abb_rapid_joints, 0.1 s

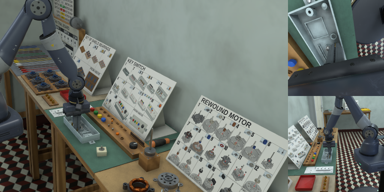R joints 35 42 109 0 29 -110, 354 -206 27, 0 0 -100, -97 26 0, 2. Torso joints 512. Base. Camera -453 -1259 747, 71 59 -38, 66 -75 8
MoveAbsJ [35.0,41.8,109.0,0.0,29.1,-109.9], vmax, fine, tool0;
g_MoveTo 1.9;
Set_torso [511.5];
Set_base [0.0,0.0,0.0];

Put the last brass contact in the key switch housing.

MoveAbsJ [35.0,41.8,109.1,0.0,29.0,-109.9], vmax, fine, tool0;
g_MoveTo 11.9;
Set_base [-0.2,-0.2,0.0];
